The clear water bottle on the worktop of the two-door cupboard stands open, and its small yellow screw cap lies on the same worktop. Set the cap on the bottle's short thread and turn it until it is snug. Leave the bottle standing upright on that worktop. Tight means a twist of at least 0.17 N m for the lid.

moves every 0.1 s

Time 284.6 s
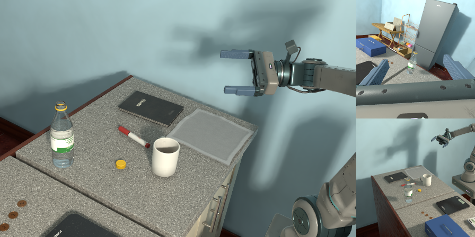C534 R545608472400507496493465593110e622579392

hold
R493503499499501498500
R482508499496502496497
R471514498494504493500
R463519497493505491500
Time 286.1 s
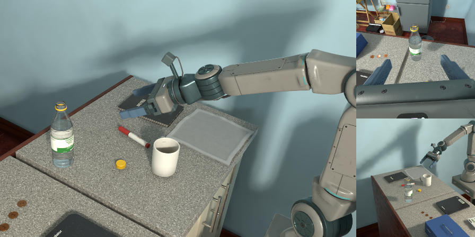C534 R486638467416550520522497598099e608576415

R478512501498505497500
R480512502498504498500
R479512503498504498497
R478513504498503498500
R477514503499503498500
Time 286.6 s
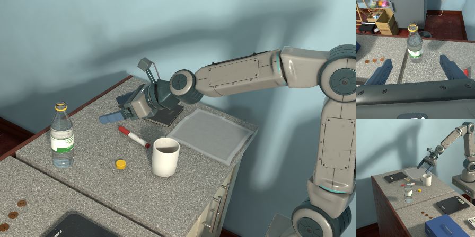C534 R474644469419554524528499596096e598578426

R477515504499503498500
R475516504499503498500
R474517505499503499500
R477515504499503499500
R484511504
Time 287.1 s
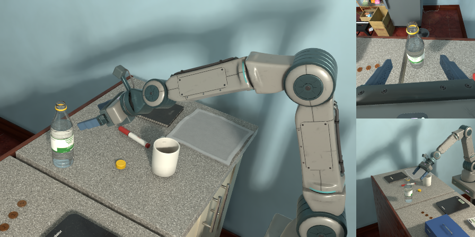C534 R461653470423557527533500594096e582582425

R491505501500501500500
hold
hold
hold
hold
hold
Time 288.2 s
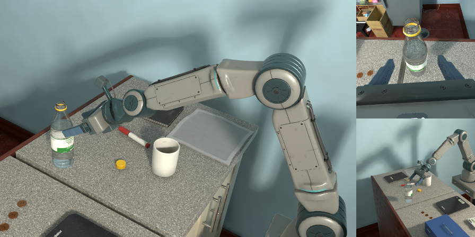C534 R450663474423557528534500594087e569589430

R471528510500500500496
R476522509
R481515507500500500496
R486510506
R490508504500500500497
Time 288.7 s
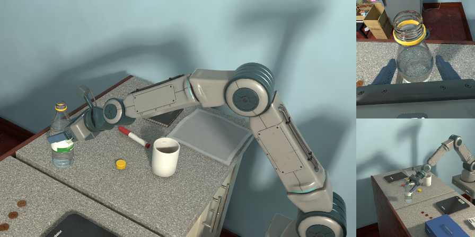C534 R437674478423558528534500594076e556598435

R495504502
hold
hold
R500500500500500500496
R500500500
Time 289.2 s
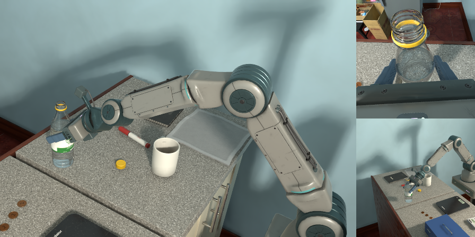C534 R436675479423557528534500594072e554600436

R500500500500500500496
hold
R500499500500500500496
hold
R500500500500500500496
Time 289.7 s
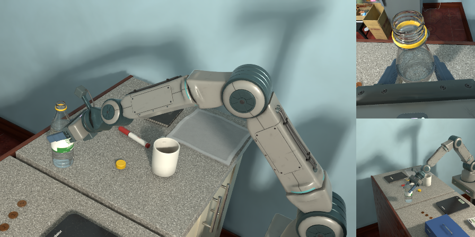C534 R436675479423557528534500594061e554600436

hold
R501500500500500500496
hold
R500500500500500500496
R500500500500500500505
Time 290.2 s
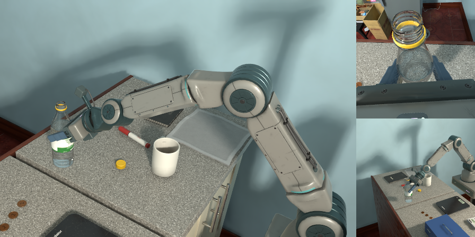C534 R436675479423557528534500594059e554600436

hold
R500500500500500500505
hold
R500499500
R502493499
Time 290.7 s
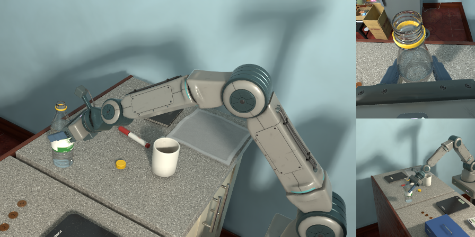C534 R436675479423558528534500594058e554600436

R505487497
R516484491
R528487485
R538492481500499500500
R543496477500498500500
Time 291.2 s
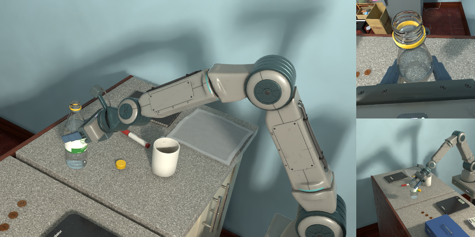C534 R450670472423558527533500594058e565591433

R545499476500498500500
R545499476
R544499476500498500500
R544499475
R545499476500499500500
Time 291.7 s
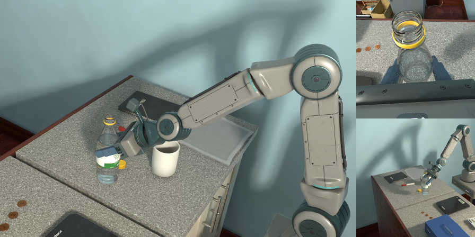C534 R475669459422557525531500595058e586582432

R544500476500498500500
R538505480
R530509485
R517511490
R507510496
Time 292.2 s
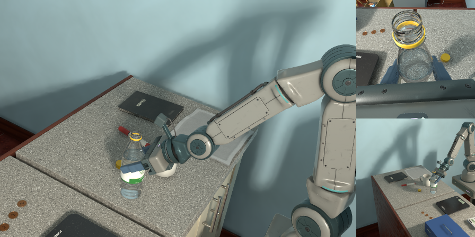C534 R491673451422557524529500596058e598578425

R501508500
R500504500
hold
R500501500
hold
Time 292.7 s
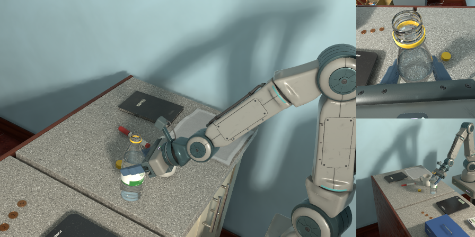C534 R490675451422557524529500596058e597578427

hold
R500499500
hold
hold
hold
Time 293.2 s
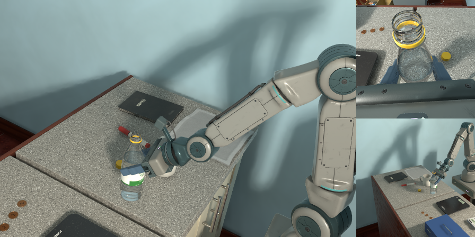C534 R490675451422557524529500596058e597578427

R500500500500500500522
hold
hold
hold
R500499500500500500507
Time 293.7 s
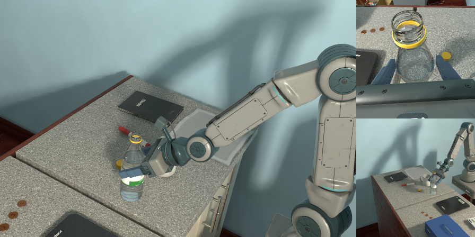C534 R490675451422557524529500596087e597578427

R503493499
R507485498
R506487498
hold
Re502500505
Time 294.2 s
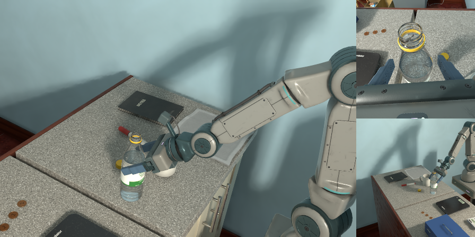C534 R492671451422557524529500596087e601577422

hold
R501499501e503500507
R500500499499499500500e503500508
R500500501e502500508
Re502501508
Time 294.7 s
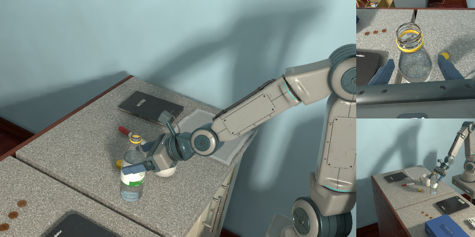C534 R492670451422558523529500596087e602577426

Re503501509
Re503501510
Re503501512
Re503502513
Re503502514
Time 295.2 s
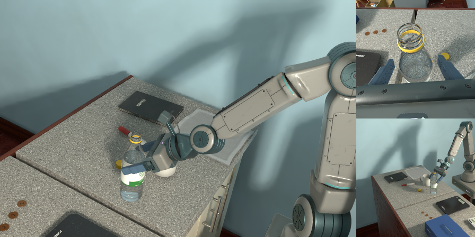C534 R492670451422558523529500596087e604578432

Re504503516
R500500499e504504518
Re504504519
Re504505521
Re504507524
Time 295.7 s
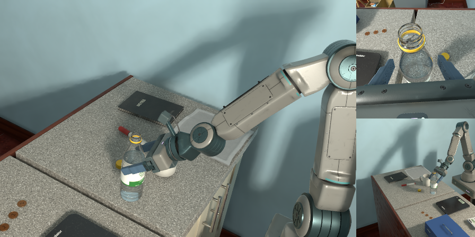C534 R492670451422558523529500596087e606580442

Re504509526
Re504510528
Re504512531
Re503515533
R499500500e503518535
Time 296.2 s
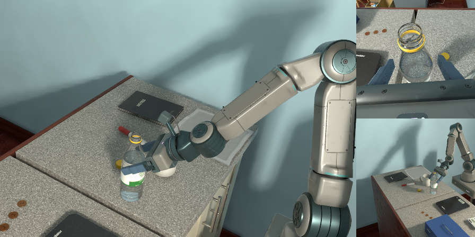C534 R492670451422558523529500596087e608586457

R502492499500500500510e508511520
R507477498e521493489
R509463497500500498500e528485471
R506457498499500496500e526494487
R502455500498499494496e520507513
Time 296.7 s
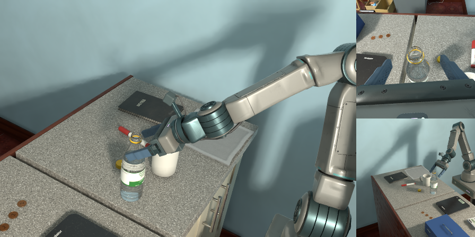C534 R495654450424561523529500596097e618585456

R500452503499498490500e509515527
R499451505501495486492
R493463513508486481500
R488478525514476477493
R485492531517471476500
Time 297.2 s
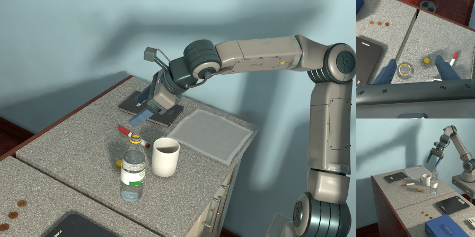C534 R493635456440578518507483598078e612594471

R485501531517469478493
R486504531516467479500
R486507532514466479493
R486514531511465479500
R487523528508465480495
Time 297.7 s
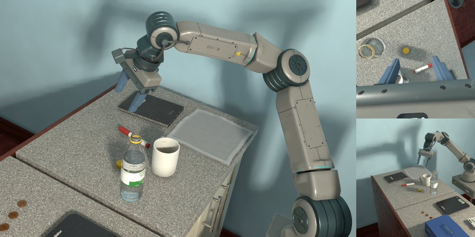C534 R484639475470595511434471569059e588606480

R491537523504470482500
R495548516501477484500
R498554508499485487500
R501557501497492490496
R503557499496495492500e490528514
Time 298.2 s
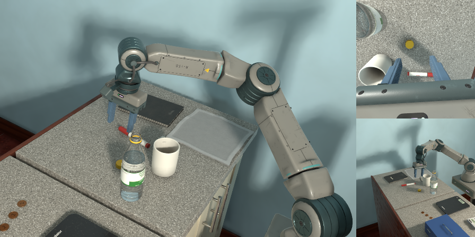C534 R482667480492600503411492544055e574621486

R503555499496496493500e490528513
R501548499497497494500e492524510
R501539498e494519508
R501528499500500499500
R501519500
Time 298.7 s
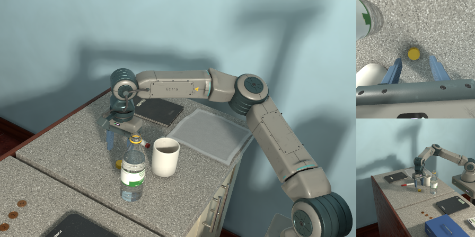C534 R483689480500600500409500541055e571633491

R500510500
hold
hold
hold
hold
R501505500499497500497
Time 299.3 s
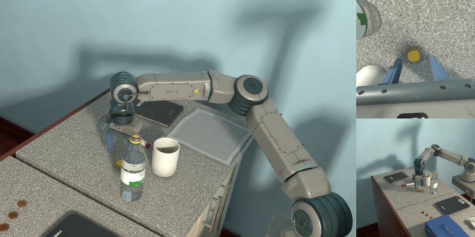C534 R483691480500600500409500540055e571634492

R503511500499494500495
R503515500500493500500
R503516500500493500496
R502514500
R501511501500498500500
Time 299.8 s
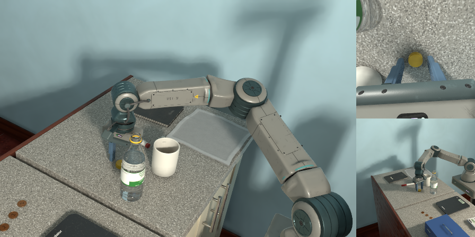C534 R484698480500600499405500531046e572638494

R500508500
R500507500
hold
R500501500500500500497
R500500500500500500460
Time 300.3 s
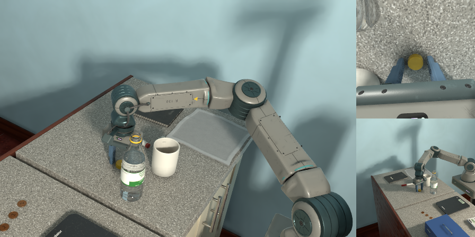C534 R484701480500600499405500530032e571639494

R500500500500500500460
R500500500500500500490
R500500500500500500490
R500500500500500500490
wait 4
R500490500
R500480500
R501468499500496500500
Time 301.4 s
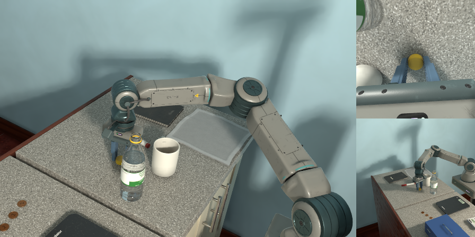C534 R484695480500600499404500529031e572637494

R501460498500490500500
R501451497500483500500e498484492
R501445496500478500500e496484490
R501443496500476500500
R501443495501475500500
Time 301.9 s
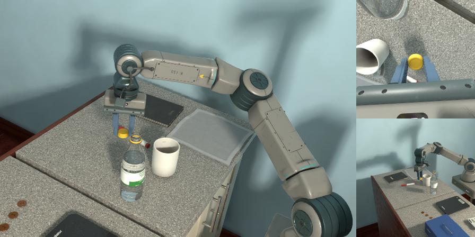C534 R485667478500600499400499493031e571628488

R502444493501474500500e495471478
R503447490500471500500e497466474
R506454481500466500500e502466474
R509464471500462500500e504475481
R512479462501460500500e506486491
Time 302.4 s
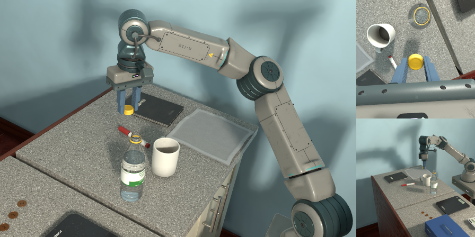C534 R488642467500600500424500436031e571612477

R513492458500460500500e510486494
R512498460500465500500e509488495
R511500465500471500500e505495498
R507504479499482500500
R503506492499492499500
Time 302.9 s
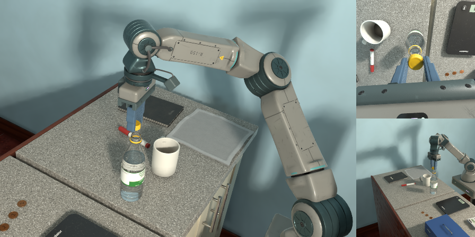C534 R494642450500600500466500406031e575608475

R501504498
R500502499
hold
hold
hold
R501502500
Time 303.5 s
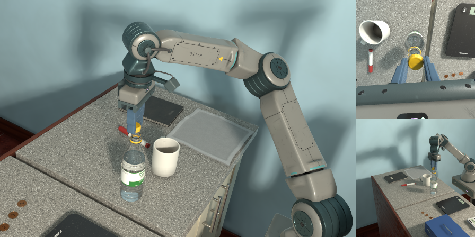C534 R494643450500600500467500406031e575609475

R502503500
R502503501
R502503501
R502504500
R502504500
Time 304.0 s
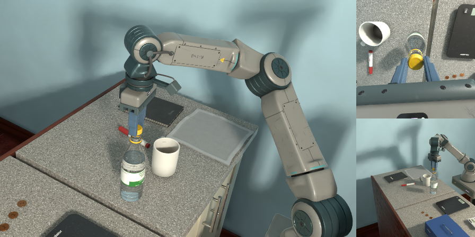C534 R495645450500600500467500406031e576609477

R501504500
R500505501
R500505500
R500505500
R501505500
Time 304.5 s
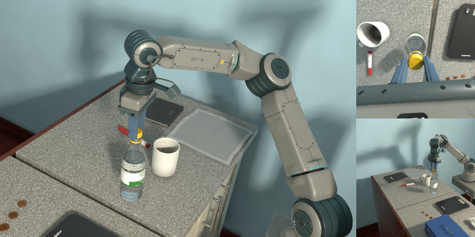C534 R495648450500600500467500406031e576610478

R500506500
R500505500
R500505500
R500500500
hold
